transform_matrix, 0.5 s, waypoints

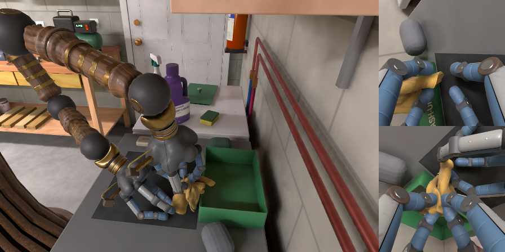R 873 4 150, 17 24 -96, -20 96 21, 10, tips 0 -23 176, 12 -5 180, 4 7 177, -15 -3 178. L 830 -8 38, 83 -12 -54, -47 -65 -59, 45, tips 0 32 179, 32 0 179, 1 -33 179, -31 0 179. Base. Camera 1006 -459 610, -21 82 -52, 97 25 0
right matrix: -0.966 -0.199 0.166 0.873 -0.155 0.957 0.243 0.004 -0.208 0.209 -0.956 0.150; gripper: 0.010; thumb: 0.000 -0.023 0.176; index: 0.012 -0.005 0.180; middle: 0.004 0.007 0.177; ring: -0.015 -0.003 0.178
left matrix: 0.281 -0.475 0.834 0.830 -0.750 -0.651 -0.118 -0.008 0.599 -0.592 -0.539 0.038; gripper: 0.045; thumb: 0.000 0.032 0.179; index: 0.032 0.000 0.179; middle: 0.001 -0.033 0.179; ring: -0.031 0.000 0.179
base: 0.000 0.000 0.000

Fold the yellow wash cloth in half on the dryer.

right matrix: -0.966 -0.198 0.167 0.873 -0.155 0.958 0.242 0.005 -0.208 0.208 -0.956 0.153; gripper: 0.000; thumb: 0.000 -0.002 0.163; index: -0.028 0.000 0.148; middle: 0.000 -0.028 0.149; ring: 0.022 0.000 0.151
left matrix: 0.289 -0.471 0.833 0.846 -0.752 -0.651 -0.107 -0.008 0.592 -0.596 -0.542 0.038; gripper: 0.036; thumb: 0.000 0.028 0.177; index: 0.026 0.000 0.177; middle: 0.000 -0.025 0.177; ring: -0.026 0.000 0.177
